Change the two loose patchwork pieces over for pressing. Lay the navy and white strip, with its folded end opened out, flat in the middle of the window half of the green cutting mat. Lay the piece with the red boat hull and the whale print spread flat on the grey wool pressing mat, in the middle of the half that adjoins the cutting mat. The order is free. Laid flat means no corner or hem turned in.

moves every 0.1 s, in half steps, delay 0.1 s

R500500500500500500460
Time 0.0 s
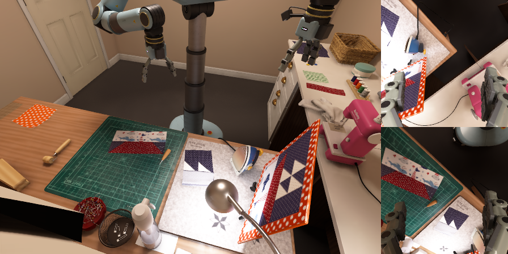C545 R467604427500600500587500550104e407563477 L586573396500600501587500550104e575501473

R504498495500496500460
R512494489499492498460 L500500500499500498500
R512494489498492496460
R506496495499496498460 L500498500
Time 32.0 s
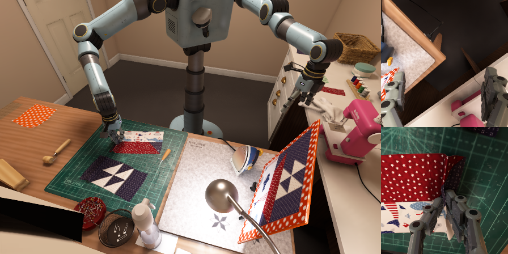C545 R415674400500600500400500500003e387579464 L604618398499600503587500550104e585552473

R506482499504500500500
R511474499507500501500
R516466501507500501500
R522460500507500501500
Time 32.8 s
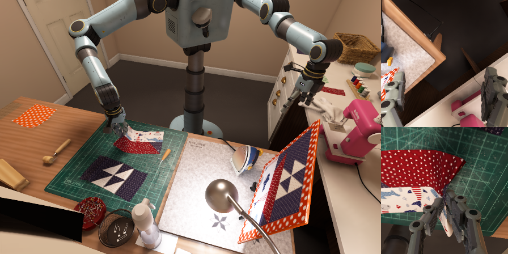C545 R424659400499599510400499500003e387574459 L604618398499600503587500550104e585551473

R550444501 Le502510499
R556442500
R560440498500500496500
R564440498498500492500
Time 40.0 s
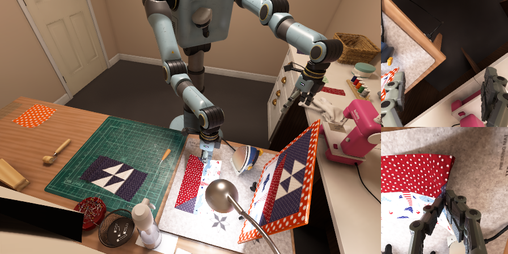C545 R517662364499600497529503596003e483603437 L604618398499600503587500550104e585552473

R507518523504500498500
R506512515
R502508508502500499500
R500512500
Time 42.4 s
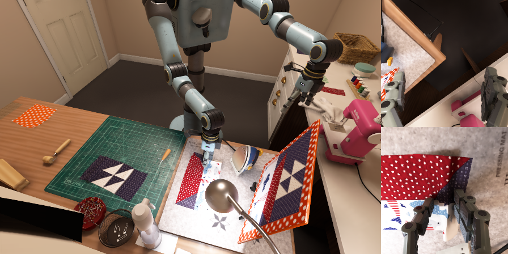C545 R519671370497599489529511595035e483609444 L604618398499600503587500550104e585551473

R506500524485500506500
R507502523492500502500 Le502510499
R506502520496500502500
R505500518
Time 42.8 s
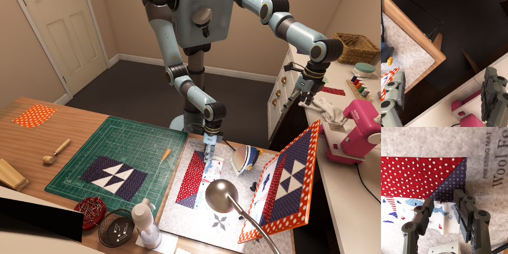C545 R520670374495598480528521594034e484616454 L604618398499600503587500550104e585551473

R504488512
R501476502
R493472479496500502500
R483476455494500501500
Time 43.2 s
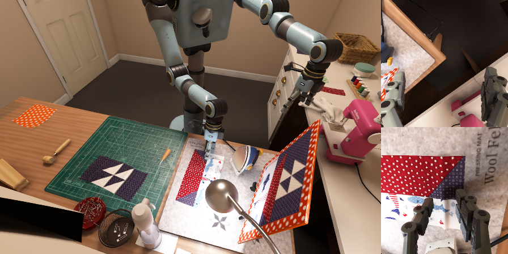C545 R521667375494598479528522593036e484617456 L604618398499600503587500550104e585551473

R477488433
R474498423498500501500 Le502510499
R477508429
R482514444
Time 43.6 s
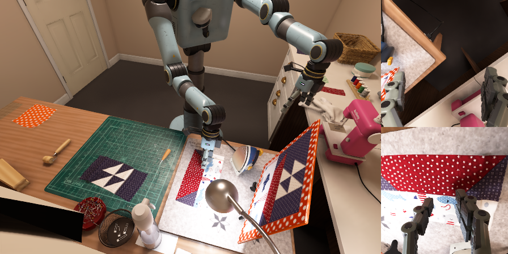C545 R516666360493597477528524593036e483610446 L604618398499600503587500550104e585551473

R489516465
R493518481
R497514495
R500510500
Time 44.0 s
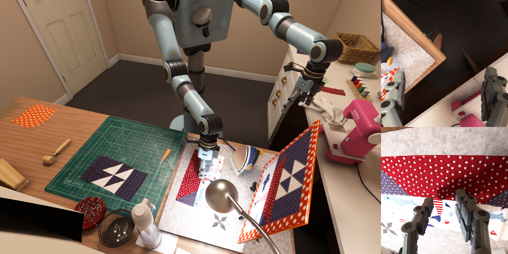C545 R513670353493597477528524593036e484603438 L604618398499600503587500550104e585552473

R497506495
R495506487
R493506479
R492506475 Le502510499
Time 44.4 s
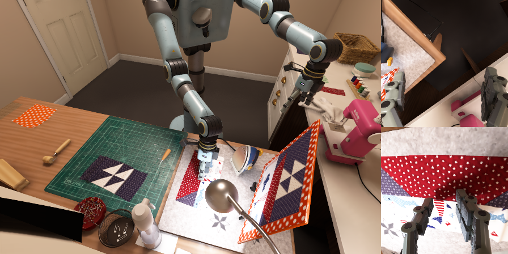C545 R513670352493597477528524593036e484601436 L604618398499600503587500550104e585551473

R491506478
R491504482
R492492488
R495480494
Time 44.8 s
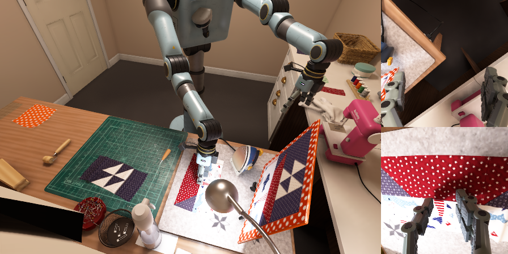C545 R512670347493597477528524593036e485595431 L604618398499600503587500550104e585552473

R500472500499500498500
R500470504501500497540 Le502508499
R500460509503500496540
R502446517503500494540
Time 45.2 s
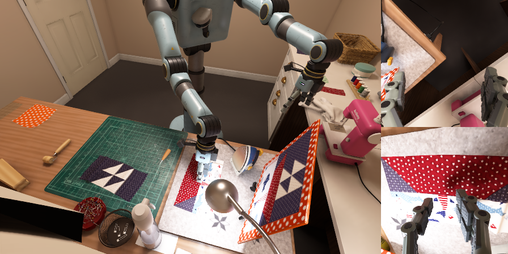C545 R511663347494597477529523593041e484597432 L604618398499600503587500550104e585552473

R500440531505500493540
R500436543503500494540
R500438552501500493531
R501440558500498491500
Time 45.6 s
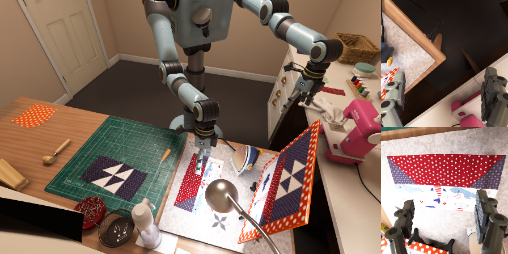C545 R512650355500598479529520593094e479603437 L604618398499600503587500550104e585552473

R503440562498498492500
R503440562496500493500
R504444561495500494500
R503448555494500492500
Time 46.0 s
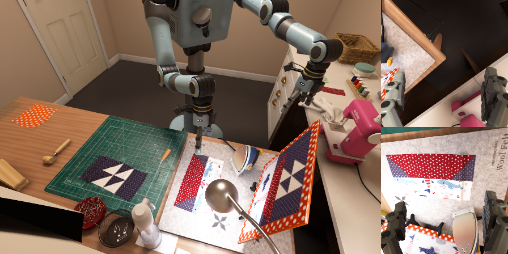C545 R512637368506597476530521593104e474612445 L604618398499600503587500550104e585552473

R501462540495500494500
R499476525
R499490512499500498500
hold
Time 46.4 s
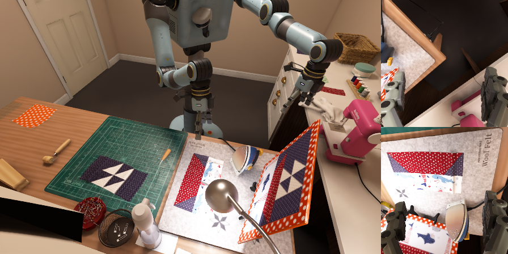C545 R512630375509596472531524592104e473616450 L604618398499600503587500550104e585552473

hold
R500498500
hold
hold
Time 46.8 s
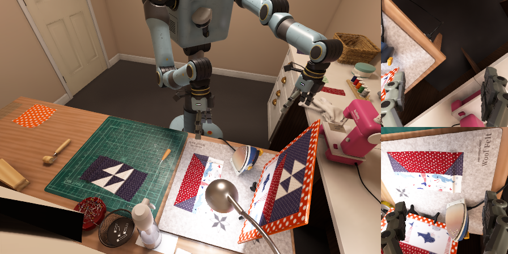C545 R512630375510596472531524592104e472616450 L604618398499600503587500550104e585552473

hold
hold
hold
hold
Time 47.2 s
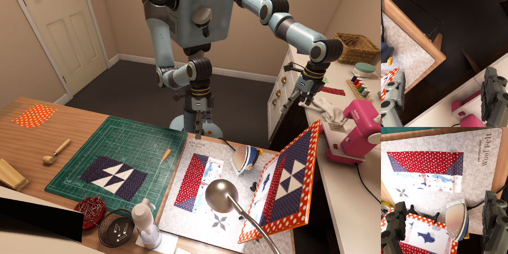C545 R512630375510596472531524592104e472616450 L604618398499600503587500550104e585552473

hold
hold
hold
hold
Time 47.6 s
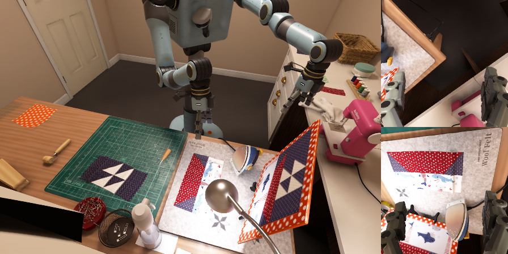C545 R512630375510596472531524592104e472616450 L604618398499600503587500550104e585552473

hold
hold
hold
hold
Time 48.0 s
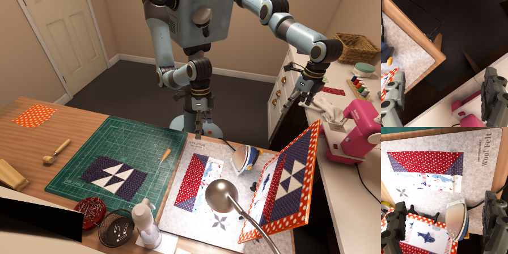C545 R512630375510596472531524592104e472616450 L604618398499600503587500550104e585552473

done
